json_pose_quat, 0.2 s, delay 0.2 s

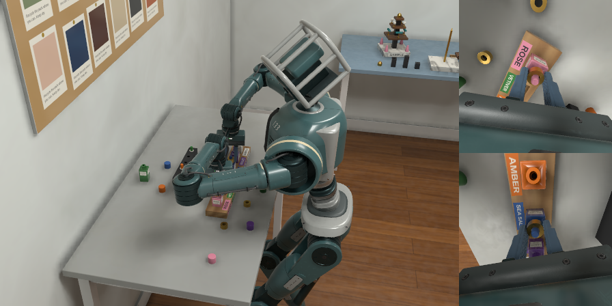R 328 -183 85, 0 0 -100, 98 19 0, 27. L 328 42 83, -1 0 -100, 96 28 -1, 26. Base. Camera -51 1496 1208, 19 -82 -54, -98 -22 0
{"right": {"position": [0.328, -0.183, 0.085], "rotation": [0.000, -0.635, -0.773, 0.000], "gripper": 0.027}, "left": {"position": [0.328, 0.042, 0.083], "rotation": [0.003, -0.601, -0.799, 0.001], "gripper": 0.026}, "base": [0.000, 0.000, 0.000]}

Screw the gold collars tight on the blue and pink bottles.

{"right": {"rotation": [0.002, -0.919, -0.394, 0.000], "gripper": 0.000}, "left": {"position": [0.328, 0.043, 0.082], "rotation": [0.005, -0.901, -0.434, 0.003], "gripper": 0.000}}
